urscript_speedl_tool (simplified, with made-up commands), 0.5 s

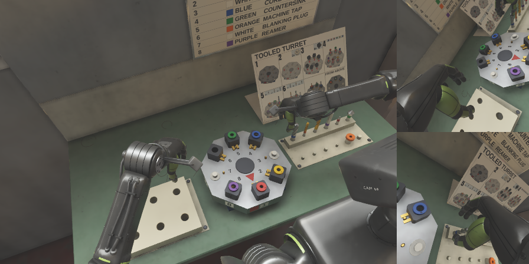R 238 760 632, 0 100 0, -9 0 100, 44, tips 15 17 124, 24 76 125, 7 76 125, -10 40 66, -21 39 59. L -121 652 405, 0 100 0, -18 0 -98, 58, tips 15 -10 125, 24 -83 126, 6 -83 125, -10 -40 66, -21 -40 59. Base. Camera 929, -7 78 63, 100 10 0

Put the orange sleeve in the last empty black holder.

right: speedl(in_tool([-0.240, -0.008, 0.014, 0.00, -0.01, 0.00]), a=5)
right: rq_move(138)
right: set_thumb([0.000, 0.000, 0.000])
right: set_index([0.000, 0.000, 0.000])
right: set_middle([0.000, 0.000, 0.000])
right: set_ring([0.000, 0.000, 0.000])
right: set_little([0.000, 0.000, 0.000])
left: speedl(in_tool([0.000, 0.000, 0.000, 0.00, 0.00, 0.00]), a=5)
left: rq_move(101)
left: set_thumb([0.000, 0.000, 0.000])
left: set_index([0.000, 0.000, 0.000])
left: set_middle([0.000, 0.000, 0.000])
left: set_ring([0.000, 0.000, 0.000])
left: set_little([0.000, 0.000, 0.000])
set_base([0.000, 0.000, 0.000])
